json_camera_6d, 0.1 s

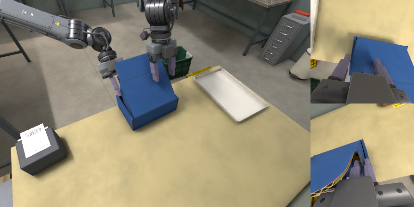R -126 -43 612, 37 93 7, -89 38 -24, 14. L 32 -109 606, 10 81 58, -84 38 -38, 62. Base. Camera 555, 4 -65 -76
{"right": {"position": [-0.126, -0.043, 0.612], "rotation": [0.253, -0.025, -0.967, -0.893, 0.378, -0.243], "gripper": 0.014}, "left": {"position": [0.032, -0.109, 0.606], "rotation": [0.525, 0.454, -0.720, -0.845, 0.381, -0.376], "gripper": 0.062}, "base": [0.000, 0.000, 0.000]}

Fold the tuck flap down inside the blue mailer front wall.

{"right": {"position": [-0.138, -0.071, 0.609], "rotation": [0.293, -0.037, -0.955, -0.878, 0.385, -0.284], "gripper": 0.022}, "left": {"position": [0.033, -0.109, 0.606], "rotation": [0.528, 0.452, -0.719, -0.843, 0.384, -0.377], "gripper": 0.094}, "base": [0.000, 0.000, 0.000]}
